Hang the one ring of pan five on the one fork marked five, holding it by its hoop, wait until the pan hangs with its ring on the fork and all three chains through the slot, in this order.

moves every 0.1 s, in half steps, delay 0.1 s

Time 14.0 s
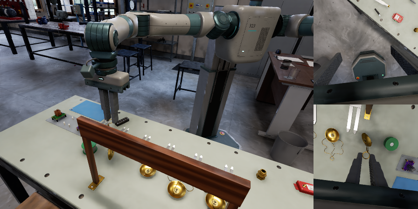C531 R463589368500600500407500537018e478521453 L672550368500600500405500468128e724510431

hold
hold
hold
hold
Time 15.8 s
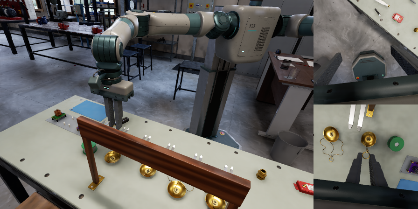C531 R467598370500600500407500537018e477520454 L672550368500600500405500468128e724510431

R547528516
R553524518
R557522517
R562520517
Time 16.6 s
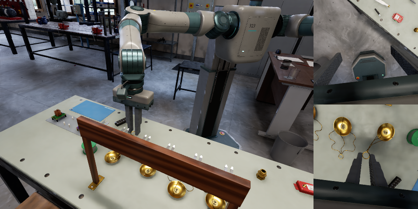C531 R484607373500600500407500537018e477518456 L672550368500600500405500468128e724510431

R543528509
R538526507
R531522507
R521514506
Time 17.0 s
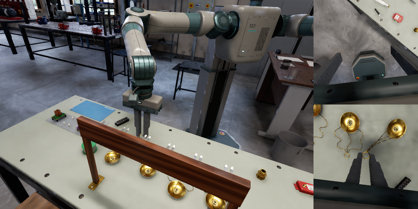C531 R490611374500600500407500537018e477519455 L672550368500600500405500468128e724510431

hold
hold
hold
R501498502
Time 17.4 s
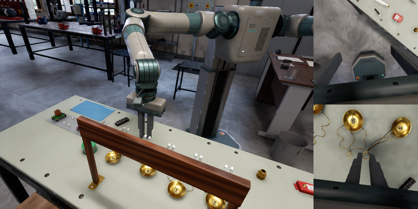C531 R492613375500600500407500537018e477520455 L672550368500600500405500468128e724510431

hold
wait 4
R492488500
R484478497
R472468496498498499500
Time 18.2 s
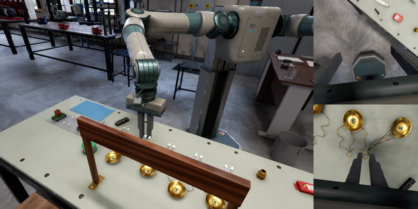C531 R491612374500600500407500537018e477519455 L672550368500600500405500468128e724510431

R464460493500496500500
R454456492
R447452488499496502500
R439452488
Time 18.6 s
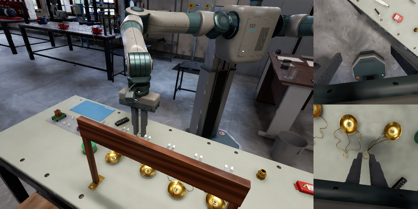C531 R484606373500600500407500536018e477518456 L672550368500600500405500468128e724510431

R433454486499496502500
R431456485
R431458485500496500500
R433462486
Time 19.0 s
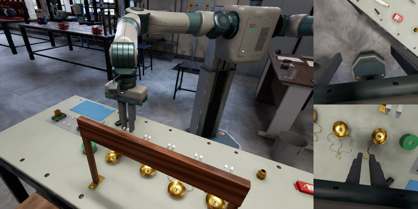C531 R474599370500600500406500534018e477519455 L672550368500600500405500468128e724510431

R439466488499496502500
R452466492
R468466495499496502500
R482462499
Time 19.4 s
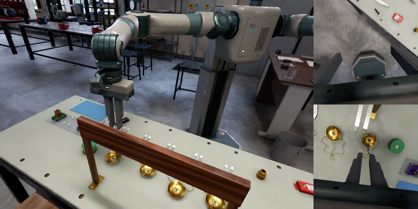C531 R466595368500600500405500532018e478521453 L672550368500600500405500468128e724510431

R492458500500496500500
R502452499500496500500
R513448491
R524444482500496500500
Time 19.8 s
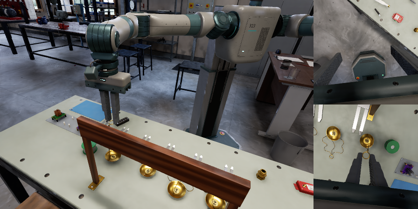C531 R464588367500600500405500530018e478522452 L672550368500600500405500468128e724510431

R535442475
R548444466499496502500
R556448459
R563456452499496502500
